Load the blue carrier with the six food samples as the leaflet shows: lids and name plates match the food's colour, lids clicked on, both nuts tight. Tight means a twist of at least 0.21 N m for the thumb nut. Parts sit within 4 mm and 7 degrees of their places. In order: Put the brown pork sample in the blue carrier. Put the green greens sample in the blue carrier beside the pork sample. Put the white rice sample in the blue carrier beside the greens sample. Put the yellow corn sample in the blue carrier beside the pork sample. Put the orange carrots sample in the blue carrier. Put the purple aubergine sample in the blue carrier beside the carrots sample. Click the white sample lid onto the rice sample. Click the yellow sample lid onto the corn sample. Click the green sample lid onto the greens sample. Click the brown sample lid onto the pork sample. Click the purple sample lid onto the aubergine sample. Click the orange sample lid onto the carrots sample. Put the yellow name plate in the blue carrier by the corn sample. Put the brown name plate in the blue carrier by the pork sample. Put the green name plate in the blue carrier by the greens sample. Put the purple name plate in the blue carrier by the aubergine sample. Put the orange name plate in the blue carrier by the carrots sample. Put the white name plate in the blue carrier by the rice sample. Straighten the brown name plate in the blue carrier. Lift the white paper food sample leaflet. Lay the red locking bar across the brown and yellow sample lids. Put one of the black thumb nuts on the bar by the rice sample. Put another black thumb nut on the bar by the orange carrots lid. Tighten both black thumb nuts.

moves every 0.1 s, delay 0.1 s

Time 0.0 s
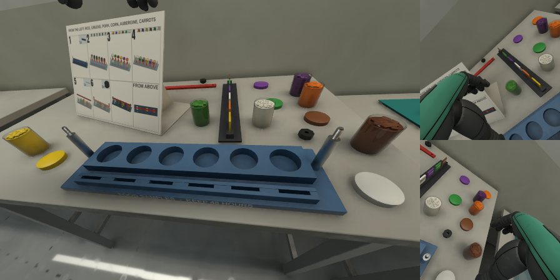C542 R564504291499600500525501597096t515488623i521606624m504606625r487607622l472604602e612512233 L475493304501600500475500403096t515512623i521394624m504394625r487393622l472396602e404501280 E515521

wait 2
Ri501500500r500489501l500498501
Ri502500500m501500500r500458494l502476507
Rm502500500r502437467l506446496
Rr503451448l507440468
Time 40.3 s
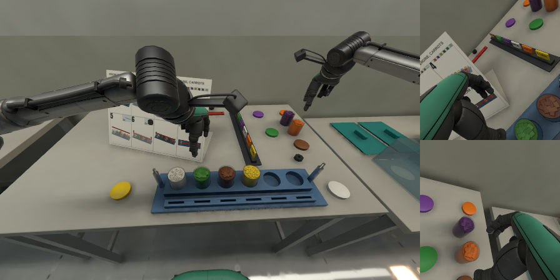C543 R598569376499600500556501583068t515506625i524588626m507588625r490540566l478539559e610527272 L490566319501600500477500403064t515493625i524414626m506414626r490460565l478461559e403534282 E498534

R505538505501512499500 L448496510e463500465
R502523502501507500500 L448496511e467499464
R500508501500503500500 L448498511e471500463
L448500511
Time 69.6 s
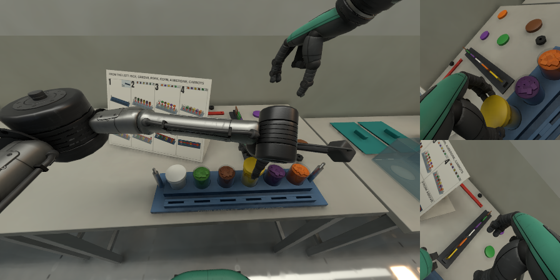C543 R546532332499600499470501595070t515504624i523589625m507589625r490540566l479539560e616519262 L532580310500600502477502403051t515490624i524424625m506424625r490457556l478458551e441535295 E498534

L500501500
L500505501500500501500
L500510502499500502500
L500512501
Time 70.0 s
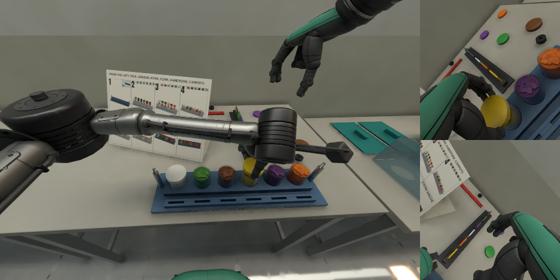C543 R546532332499600499470501595070t515504624i523589625m507589625r490540566l479539560e616519262 L532581310499600502477501403051t515490624i524424625m506424625r490457556l478458551e441535295 E498534

L500512500
L500513499
L500513499
L500508500
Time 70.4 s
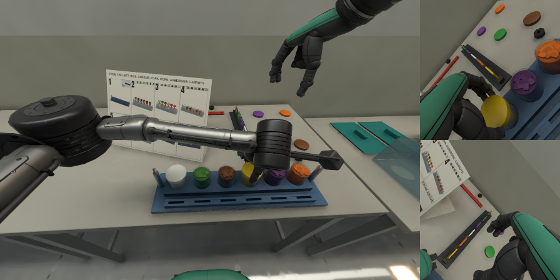C543 R546532332499600499470501596070t515504624i523589625m507589625r490540566l479539560e616519262 L532587311498600501477501403051t515490624i524424625m506424625r490457556l478458551e441538295 E498534

hold
hold
hold
R508502513t500499500i500501500m500502500 L500503499t501486499i499507499m500507499
R516505527 L500500499t500499500i500499500m500500501
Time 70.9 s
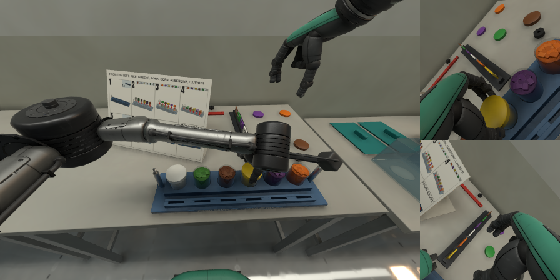C543 R546532332499600499470500595070t515504624i523589625m507589625r490540566l479539560e616519263 L532587311498600501477501403051t515490624i524424625m506424625r490457556l478458551e442538295 E498534

R523513537t500499500 L500500500t500501500m500499500
R525520541 L500498500t500501500i500499500m500499500
R526525542 L499485499t500501500i500498500m500498499
R525529541501500500500e498507506 L498469499t500502500i500497500m500497500e499484500
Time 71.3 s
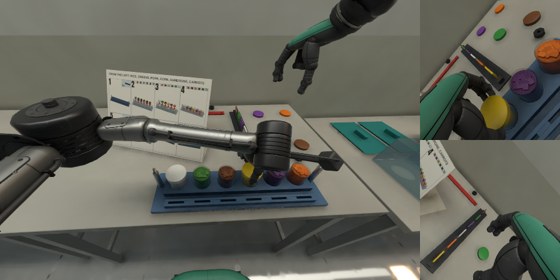C543 R554537345499600499470501596072t515503624i523590625m507591625r490540566l479539560e615521264 L532586310498600501477500403056t515493624i524423625m506422625r490457556l478458551e442538294 E498534

R524533538 L492455500t500506500i500490500m500490500r500502504l500501502e493477499
R523535536 L485449500t500504500i500490500m500490500l501502505e487477498
R521539534 L475449500t500501500i499493500r500502507l500501504e478478496
R520543533502500500500 L467454500
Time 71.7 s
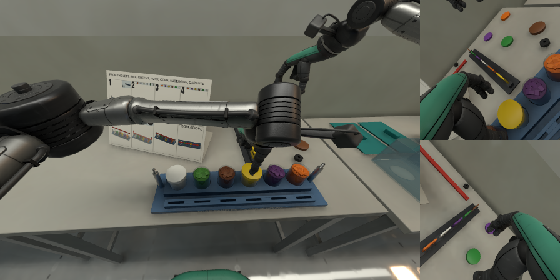C543 R564550361499600499470501596072t515503624i523590625m507591625r490540566l479539560e613525268 L529570311499600501477501403069t514497624i524413625m506413625r490459559l478460554e439531294 E498534

R517545529 L460458501r500500503l500500502
R515549525 L455463500r500500502
R512551520 L452467500r500500502l500500502
R509552515 L450470500499500500500r500500502l500500502
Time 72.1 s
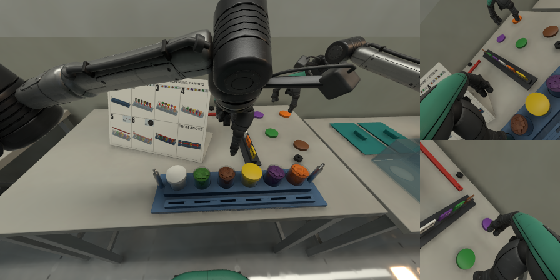C542 R572569374499600500470500596072t515503624i523590625m507591625r490540566l479539560e611531273 L513553311499600501477501403070t514496624i523411625m506411625r490459564l478460557e425525291 E498534

R505548510 L448473500
R502541505 L447476500e455498476
R501524502 L446479500
R501509500 L445480500l501501501
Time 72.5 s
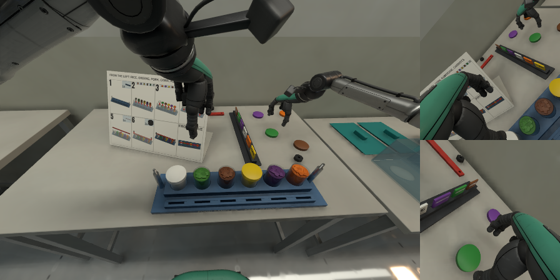C543 R575590379499600500470499596072t515503624i523590625m507591625r490540566l479539560e609539275 L489540311499600501477501403070t514496624i523411625m506411625r490459566l478460559e402524280 E498534

L445482500499500500500
L444485500
L444488500
L444490500500500500500
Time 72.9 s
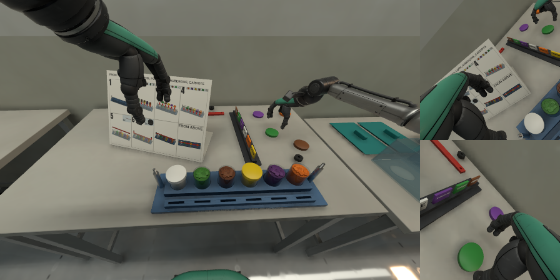C543 R575591379499600501471499596072t515503624i523590625m507591625r490540566l479539560e609539275 L469533311500600500477500403070t514496624i523411625m506411625r490460566l479461560e390526270 E498534

L450496500e474506460
Re500497501 L460501500e481504464
L477502500
R500499500
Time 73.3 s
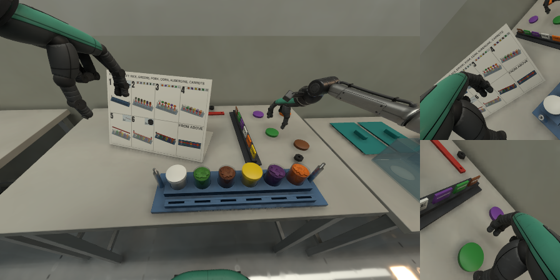C543 R575591379499600501471499596072t515503624i523590625m507591625r490540566l479539560e609538275 L449531311500600501477501403070t514496624i523411625m506411625r490460566l479461560e379529254 E498534

hold
L501500501
R500502500
R499517498501500501500 L499500499
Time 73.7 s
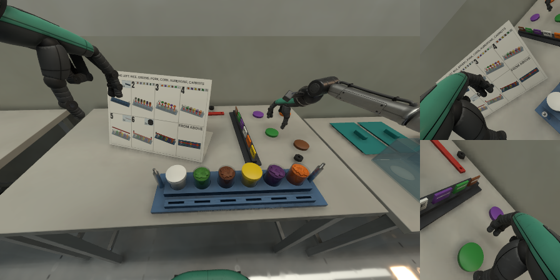C543 R575591379499600501471499596072t515503624i523590625m507591625r490540566l479539560e609538275 L446532311500600501477501403070t514496624i523411625m506411625r490460566l479461560e378529252 E498534

R500532497
R501534498
R500525500
R500516500
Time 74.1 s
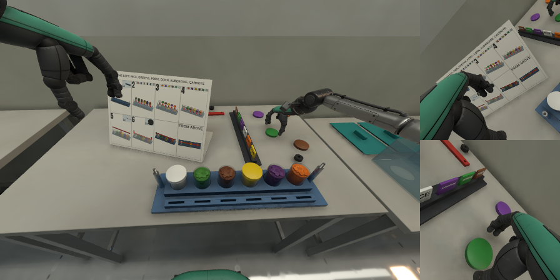C543 R575602378498600502471498596072t515503624i523590625m507591625r490540566l479539560e608543275 L446532311500600501477501403070t514496624i523411625m506411625r490460566l479461560e378529252 E498534

R500510499t500503500i500497500m500497500
R499505499t500508500i500492500m500491500
R499503500t500512500i500488500m500488500
R500503500t500512500i500488500m500488500
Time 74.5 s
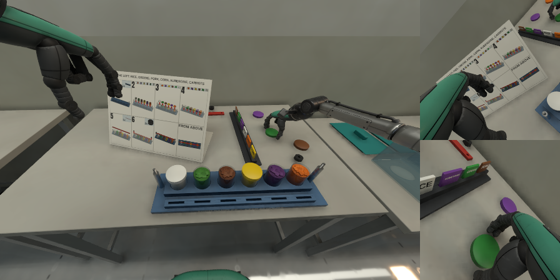C543 R575606378498600502471498596067t515505624i523587625m507587625r490540566l479539560e608544275 L446532311500600501477501403070t514496624i523411625m506411625r490460566l479461560e378529252 E498534

Rt501511500i500490500m500490500
Rt501503500i500499500m500499500
R500500500t501514499i499496499m500496499r500500498l500500498
R498487498t502525496i499491498m499491497r500500497l501500497
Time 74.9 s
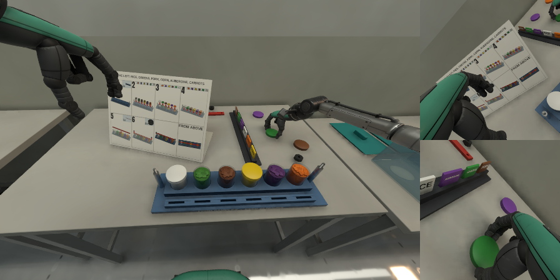C542 R575606378498600502471498596054t515509625i524578626m507578626r490540566l479539560e608544275 L446532311500600501477501403070t514496624i523411625m506411625r490460566l479461560e378529252 E498534

R494472495500501500500t502527496i499488498m499489497r500500497e506486495
R484463486501503500500t502528495i499485498m500486496r500500497l501500497
R474465476500504500500t501527495m500485496r500500497
R466471469500503500500r500500497l500500498
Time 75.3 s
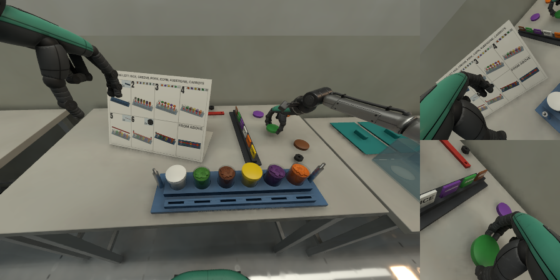C543 R572596375498600502472498596051t515512624i524578625m506579625r490540562l479539557e610539273 L446531311500600501477501403070t514496624i523411625m506411625r490460566l479461560e378529251 E498534

R463477467500503500500r500500497l500500498
R461482466499504500500
R460484466499504500500r500501498l500501498
R459487465499503500500e499493501
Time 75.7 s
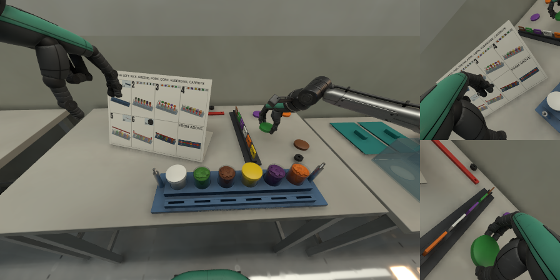C543 R555586360498600502478498598051t515512624i524577625m506578625r490540559l479539554e614535268 L446531311500600501477501403070t514496624i523411625m506411625r490460566l479461560e378529252 E498534

R460488465499503500500e498492503
R460490465499503500500r499501499l500501499
R459492464499504500500
R458492465500504500500
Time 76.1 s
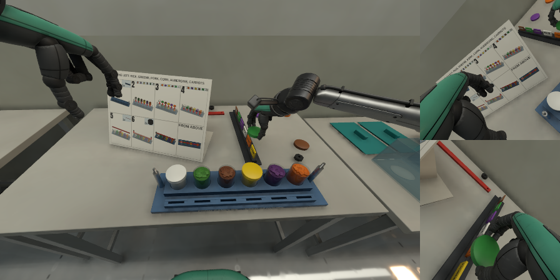C543 R538581346499600501483498598051t515512624i524577625m506578625r490541557l478541552e612533271 L446531311500600501477501403070t514496624i523411625m506411625r490460566l479461560e378529252 E498534

R459493464500503500500r500501499l500501499
R459494464499503500500e482493519
R459495464499503500500e476491522
R459496465499503500500
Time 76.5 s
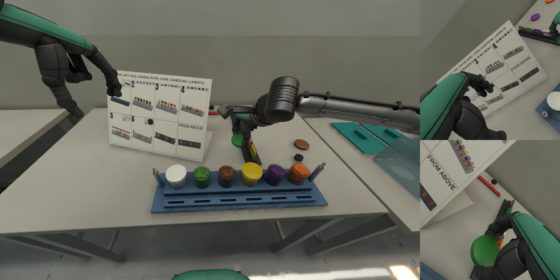C543 R523579333499600502487498599051t515512624i524577625m506578625r490542556l478542551e607531276 L446531311500600501477501403070t514496624i523411625m506411625r490460566l479461560e378529252 E498534

R459497464500503500500
R459499464500504500500
R460501465500504500500
R464504469499503500500e460496521 L500499500
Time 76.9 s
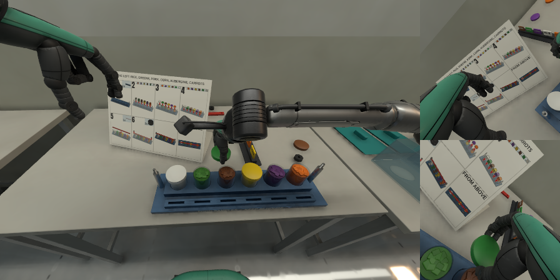C543 R506578318499600502493498600051t515512624i524577625m506578625r490542556l478542551e595530287 L446532311500600501477501403070t514496624i523411625m506411625r490460566l479461560e378529252 E498534

R471506475499502500500
R484505486
R494502495
hold
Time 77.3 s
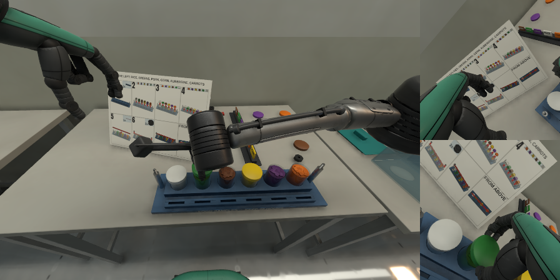C542 R495581308500600501496499600051t515512624i524577625m506578625r490542556l478542551e581529294 L446532311500600501477501403070t514496624i523411625m506411625r490460566l479461560e378529252 E498534

hold
R500506500501500500500
R500511500
R500513500501500499500
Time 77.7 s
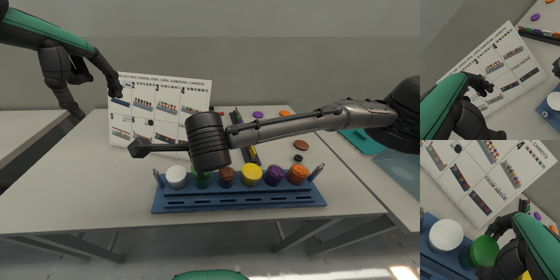C542 R494582308500600502496498600051t515512624i524577625m506578625r490542556l478542551e580530294 L446532311500600501477501403070t514496624i523411625m506411625r490460566l479461560e378529252 E498534

R501512500
R500513500
R500513500
R500508500
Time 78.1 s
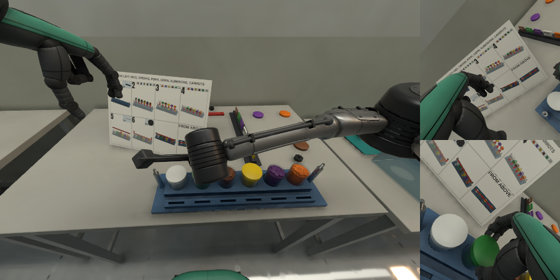C542 R494587308501600503496497600051t515512624i524577625m506578625r490542556l478542551e580532294 L446532311500600501477501403070t514496624i523411625m506411625r490460566l479461560e378529252 E498534

Rt501528495i498486497m501487497r500501500
hold
hold
R501502500t500514499i499493499m500493499
R500500500t500501500i500500501m499500500r500499500
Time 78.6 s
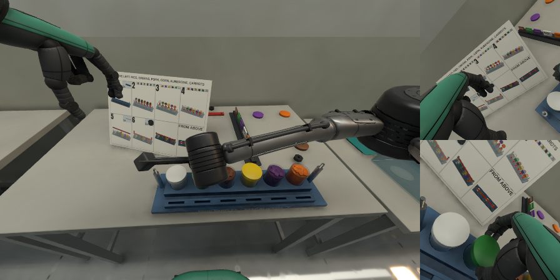C542 R494588308501600503496497600051t515512624i524577625m507578625r490543556l478542551e580533294 L446532311500600501477501403070t514496624i523411625m506411625r490460566l479461560e378529252 E498534

Rt500499500i500501500m499501500
R500499500t500499500i500501500m500501500
R501489499t500499500i500502500m500502500
R504479501i500501500m500501500e505489498
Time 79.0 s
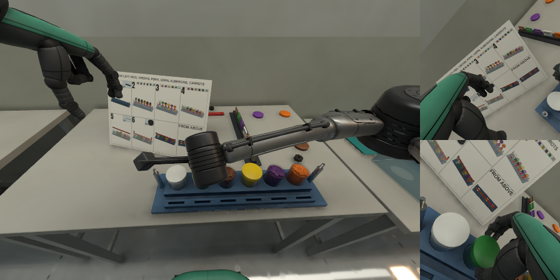C542 R494587308501600502496498600055t515509624i524579625m506580625r490542556l478542551e580533294 L446532311500600501477501403070t514496624i523411625m506411625r490460566l479461560e378529252 E498534

R516478507500499500500t500495500i500508500m500507500r500499502l500499501e520486491
R530484514500497500500t500493500i500511500m500510500r500497503l501497503
R542490519500497500500r500499506l501498505
R548495521500497500500t501498500i499504500
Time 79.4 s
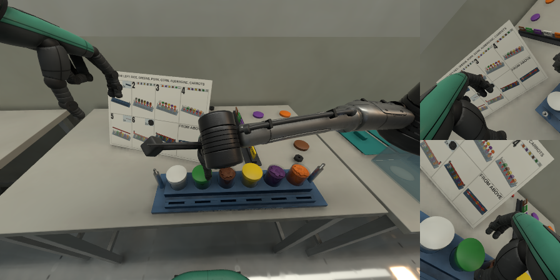C542 R503580312500600503494497600070t514503624i524589626m506588625r490540559l478539553e593529288 L446532311500600501477501403070t514496624i523411625m506411625r490460566l479461560e378529251 E498534

R550497522500497500500r500500503l500500502
R550498523500497500500r500500502l500500502
R549500523499497500500r500500502
R549500523499496500500r500500502
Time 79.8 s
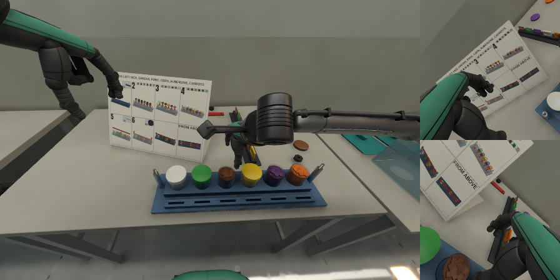C542 R523579321500600502489498599073t515502624i524591626m506590625r490540563l478539557e611532272 L446532311500600501477501403070t514496624i523411625m506411625r490460566l479461560e378529251 E498534

R550501523500496500500r500500502l500500502
R550502523500497500500r500500502
R550503523500497500500
R550503523500497500500l501500501
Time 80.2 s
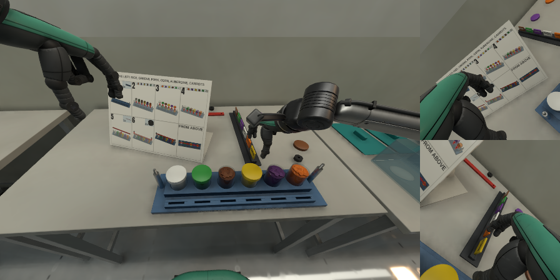C542 R541579330499600501485498599073t515502624i523591626m506591625r490540566l478539559e619534260 L446532311500600501477501403070t514496624i523411625m506411625r490460566l479461560e378529252 E498534

R550503523500497500500
R550504522500497500500
R549505522500497500500
R549506523500497500500
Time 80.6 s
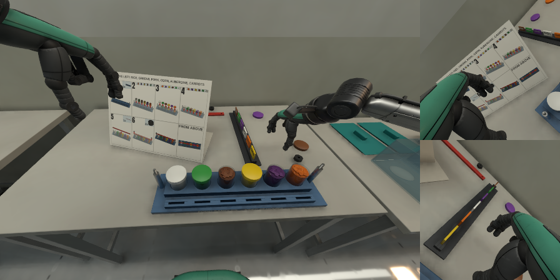C542 R562581339498600501480499598073t515502624i523591626m506591625r490540566l479539560e624535250 L446532311500600501477501403070t514496624i523411625m506411625r490460566l479461560e378529252 E498534

R549507523500496499500
R549508523501496499500
R549510522501497500500e500499502
R547513521500497500500e498499507
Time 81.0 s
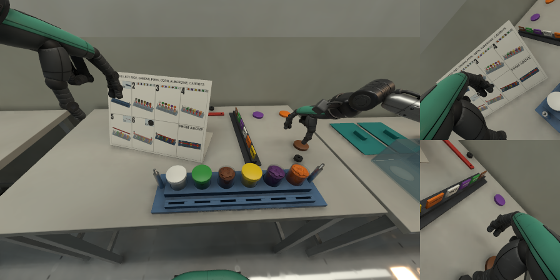C542 R582584349499600501475499597073t515503624i523591626m506591625r490540566l479539560e625536248 L446532311500600501477501403070t514496624i523411625m506411625r490460566l479461560e378529252 E498534

R540515519500497500500
R530518514
R516512507501499499500
R505504502
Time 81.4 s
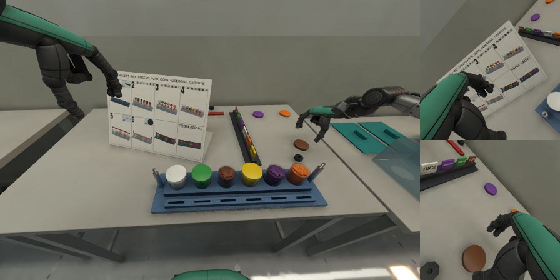C543 R600590357498600501472499596073t515503624i523591626m506591625r490540566l479539560e624536251 L446531311500600501477501403070t514496624i523411625m506411625r490460566l479461560e378529251 E498534

hold
R499500500500500500500
R500500500
hold
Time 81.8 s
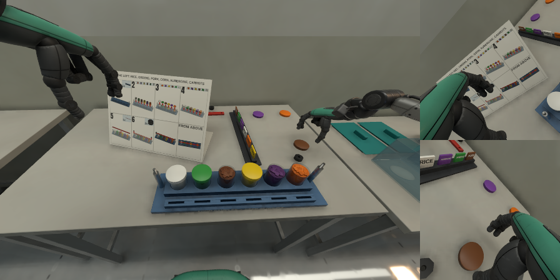C543 R601591357499600502471498596073t515503624i523591626m506591625r490540566l479539560e624536251 L446531311500600501477501403070t514496624i523411625m506411625r490460566l479461560e378529252 E498534

hold
hold
hold
R499500499
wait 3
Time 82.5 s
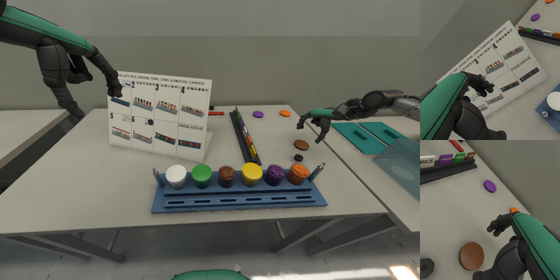C543 R600591357499600502471498596073t515503624i523591626m506591625r490540566l479539560e624536251 L446532311500600501477501403070t514496624i523411625m506411625r490460566l479461560e378529252 E498534

R500517500
R499534500
R499536500
R500525500500499500500
